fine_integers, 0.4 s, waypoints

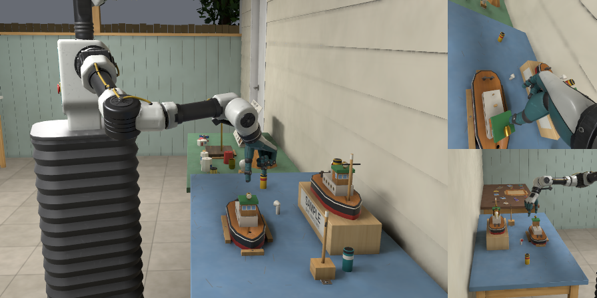R 437 -483 180, 0 0 -100, 84 55 0, 50, tips 15 2 126, 15 91 127, 6 43 73, -10 40 65, -22 39 59. Base. Camera -97 -1679 577, 33 91 -24, 94 -34 1
43692,-48332,18036,-14955,-27619,58,5044,1511,187,12589,1510,9131,12712,606,4330,7348,-982,4016,6519,-2158,3885,5899,0,0,0

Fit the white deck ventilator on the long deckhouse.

45583,-46832,18089,-19099,-24974,20,4081,1503,591,12558,1503,8760,12676,604,4380,7271,-983,4024,6474,-2061,3884,5871,-4,4,-7
